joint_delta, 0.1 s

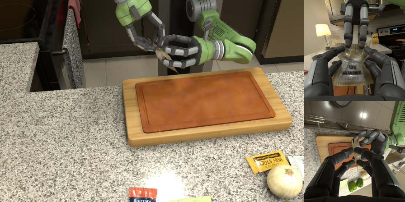R joints -38 30 44 47 148 150 25, 445 237 168, -23 39 -89, -77 49 42, 0, tips 18 -8 147, 18 7 147, -18 13 147, -18 -6 147. L joints 55 -12 -5 116 136 -112 36, 424 260 140, 78 -61 16, -59 -79 -16, 47, tips 18 31 146, 18 -32 147, -18 -31 147, -18 31 146. Torso joints 754. Camera 1034 707 676, -56 -45 -70, -62 78 -1

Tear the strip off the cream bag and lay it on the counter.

R501500505497496506495501t500501500i500501500m500500500r500505500 Lt500500500i500500500m500501500r500499500
